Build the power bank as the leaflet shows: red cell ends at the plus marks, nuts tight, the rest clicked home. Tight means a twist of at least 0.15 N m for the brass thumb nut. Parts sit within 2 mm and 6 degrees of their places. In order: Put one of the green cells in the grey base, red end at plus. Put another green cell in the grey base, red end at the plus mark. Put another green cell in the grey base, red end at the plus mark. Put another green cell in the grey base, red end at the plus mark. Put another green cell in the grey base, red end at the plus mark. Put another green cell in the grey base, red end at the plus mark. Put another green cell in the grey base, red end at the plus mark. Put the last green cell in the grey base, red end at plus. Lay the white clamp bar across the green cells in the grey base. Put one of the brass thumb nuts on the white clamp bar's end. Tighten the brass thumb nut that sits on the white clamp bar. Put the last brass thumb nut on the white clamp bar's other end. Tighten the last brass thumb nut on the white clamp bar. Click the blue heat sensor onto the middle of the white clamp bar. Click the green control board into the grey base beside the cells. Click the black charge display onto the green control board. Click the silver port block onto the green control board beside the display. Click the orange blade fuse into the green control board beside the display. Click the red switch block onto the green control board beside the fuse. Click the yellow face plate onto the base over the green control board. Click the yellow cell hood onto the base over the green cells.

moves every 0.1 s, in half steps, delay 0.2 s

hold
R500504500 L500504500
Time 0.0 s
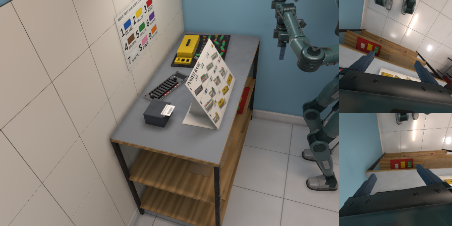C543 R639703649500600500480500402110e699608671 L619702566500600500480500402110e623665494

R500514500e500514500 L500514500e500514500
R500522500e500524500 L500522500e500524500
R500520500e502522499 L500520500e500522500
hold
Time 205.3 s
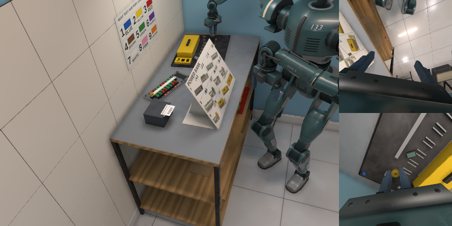C543 R545739698500600500423500436021e607648681 L583705494500600500556500417110e637669446

R412484426500394500500
R413486431500394500500
R415488436500396500500
R414492438500394500500
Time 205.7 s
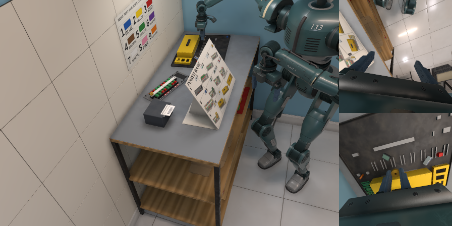C543 R526735682500600500491500400021e594654679 L583705494500600500556500417110e637669446

R417496439500394500500
R421498441500394500500
R426500439500396500500
R432504435500394500500
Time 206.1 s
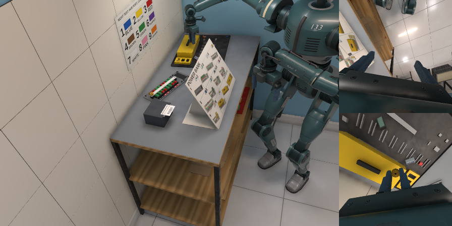C543 R508733669500600500564500423021e579662673 L583705494500600500556500417110e637669446

R440506428500394500500
R447508422499394502500
R454512416499394502500
R462514413500394500500e457520455
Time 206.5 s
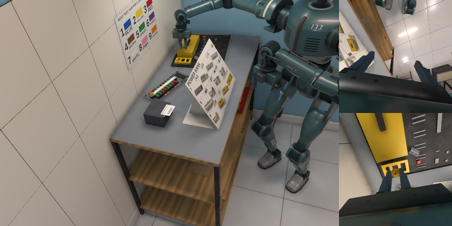C543 R494734654501600500600499491021e566670664 L583705494500600500556500417110e637669446

R468516405500392500500e457514453
R473516403499394502500
R477518398499394502500
R478520396500396500500
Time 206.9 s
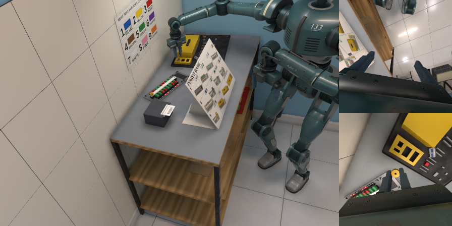C543 R487737637501600500583499556021e559673656 L583705494500600500556500417110e637669446

R480522402500400500500
R482520411500410500500
R487522431499430502500
R492526455499452502500
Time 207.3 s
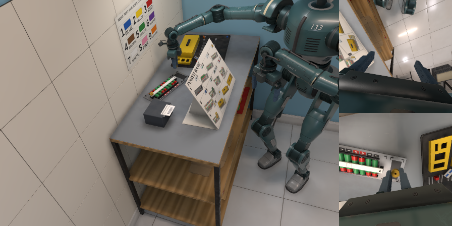C543 R482741613500600500512500599021e549678641 L583705494500600500556500417110e637669446

R495524476500472500500
R498512490
R499502497
hold
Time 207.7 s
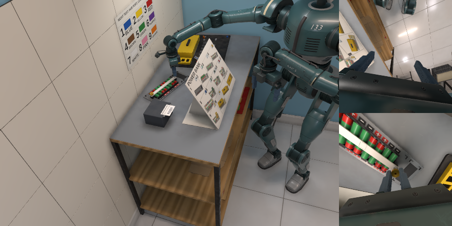C543 R480746605500600500481500598021e547680636 L583705494500600500556500417110e637669446

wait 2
R497500501
R497502501498500499500
R500504500
R500506500500500500500
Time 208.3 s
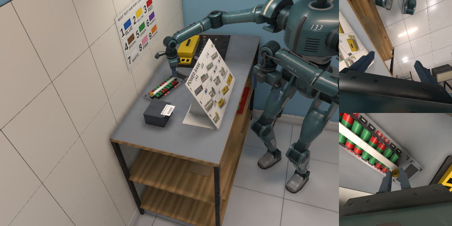C543 R480746605500600500481500598021e547680636 L583705494500600500556500417110e637669446

R500506500
R500506500
R500506500
R500506500
